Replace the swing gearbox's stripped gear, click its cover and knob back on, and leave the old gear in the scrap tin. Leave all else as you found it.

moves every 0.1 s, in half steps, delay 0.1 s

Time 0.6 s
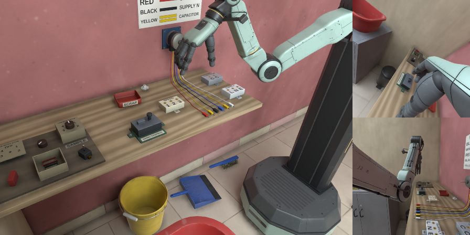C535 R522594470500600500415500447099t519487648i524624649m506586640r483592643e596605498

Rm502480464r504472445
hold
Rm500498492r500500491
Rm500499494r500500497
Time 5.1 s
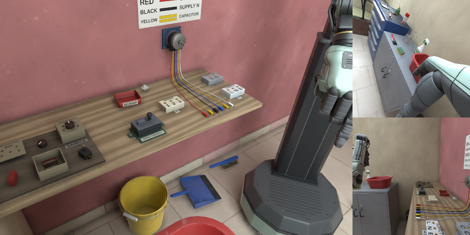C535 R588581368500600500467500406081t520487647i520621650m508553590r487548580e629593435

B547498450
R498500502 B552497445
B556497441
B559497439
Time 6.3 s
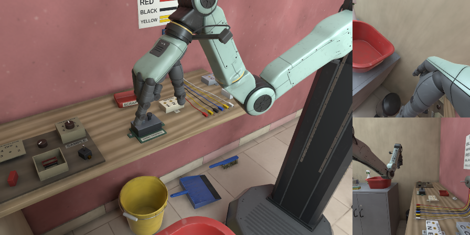C535 R488582381500600500424500435081t520487647i520621650m508553590r487548580e558593419

R504498502 B529499470
R504498500 B521499479
B513499487
R504496498
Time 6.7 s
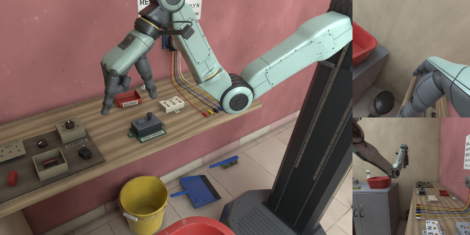C535 R471582389500600500418500443081t520487647i520621650m508553590r487548580e544593420

hold
R504498502
hold
hold
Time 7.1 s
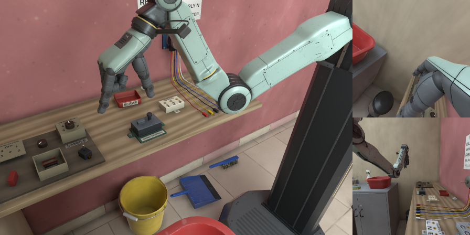C535 R471581390500600500417500444081t520487647i520621650m508553590r487548580e543593420

hold
hold
hold
R503504510500506500500t500502500i500499500 B500500500
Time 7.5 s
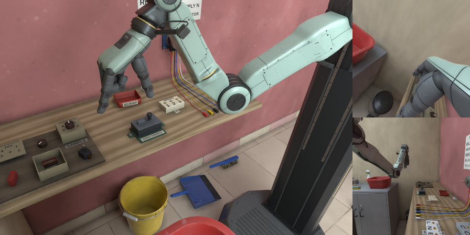C535 R470581390500600500417500444081t520487647i520621650m508553590r487548580e543593420

R502512520500514500500t500505501i500495500
R504518532500522500500t500508501i500493500
R505524542500528500500t500510501i500494499
R505526548500532500500t500511500
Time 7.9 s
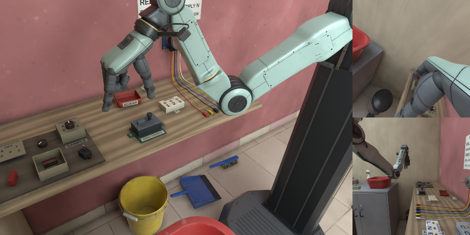C535 R471584394500600500412500452072t520492648i520613652m508553590r487548580e545596421

R506528550500534500500t500511500i500495499
R506528550502534500500t500511500i500493500
R506530552502534500500t500510500i500491500
R506530552502534500500t500511500i500490500
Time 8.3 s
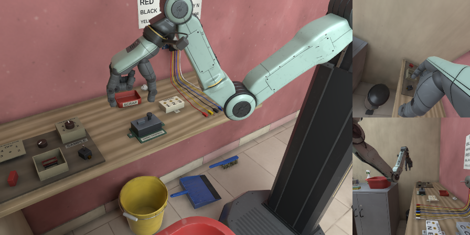C535 R472590405500600500403500476055t520506649i520606650m508553590r487548580e550602424

R506528552500534500500t500510500i500490500
R506528550500534500500t500510500i500489500
R506530550502534500500t500509500i500489500
R506530550502536500500t500509500i500489500
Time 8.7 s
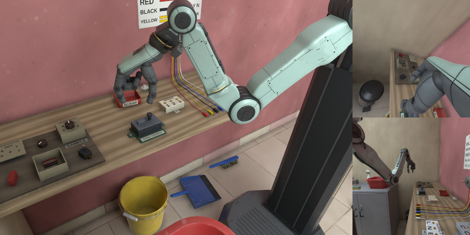C535 R473596416500600499400500503036t520518649i520593650m508553590r487548580e555607427

R508530551502536500500t500509500i500494500
R506528552502534500500t500508500i500494500
R506528552502534500500t500507499i501489498m500500499r500500499
R506528552500534500500t500499500i500497500m500500499r499500500
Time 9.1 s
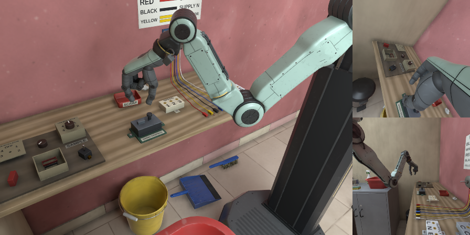C535 R475603428500600500404500530020t520529649i520583650m508553590r487548580e560611429

R506530550500534500500t500501500m500499500
R506530550502534500500m500500501r500500501
R506528552502536500500t500501500
R506528552502536500500
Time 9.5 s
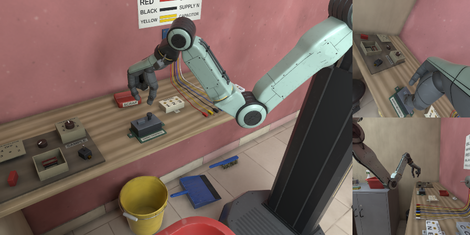C535 R476609439500600500416500554016t520531649i520580650m508552590r486548580e563614431

R506528550500534500500
R506530550500534500500
R506528550502534500500
R507526547502532500500
